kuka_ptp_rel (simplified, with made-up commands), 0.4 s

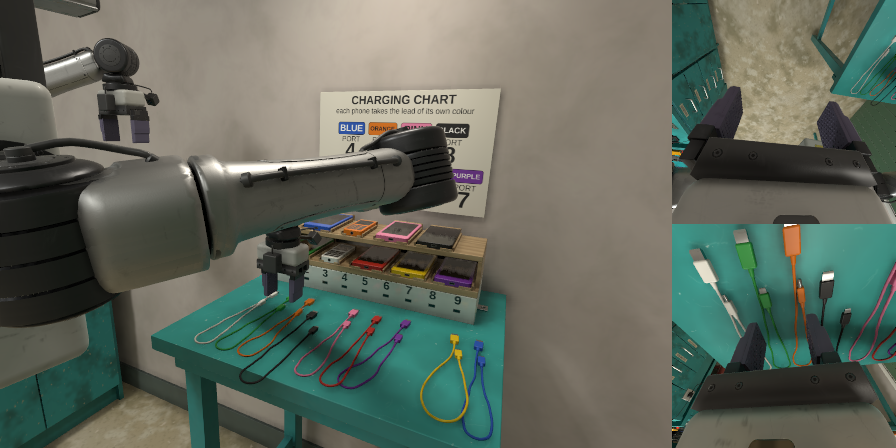R joints 97 25 -111 107 91 -71 71, 473 -67 57, 0 0 -100, 15 -99 0, 52. L joints 128 68 -97 112 115 -111 57, 400 366 358, 0 0 -100, 16 -99 0, 94. Torso joints 245. Base. Camera -54 -552 383, 80 54 -24, 56 -82 3

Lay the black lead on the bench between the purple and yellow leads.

R: PTP_REL {A1 -0.46, A2 9.08, A3 -2.34, A4 4.95, A5 -3.34, A6 1.19, A7 -4.19}
L: PTP_REL {A1 -0.43, A2 0.37, A3 -0.23, A4 0.54, A5 -0.46, A6 0.53, A7 -0.04}
SET_torso({t1 5.8})
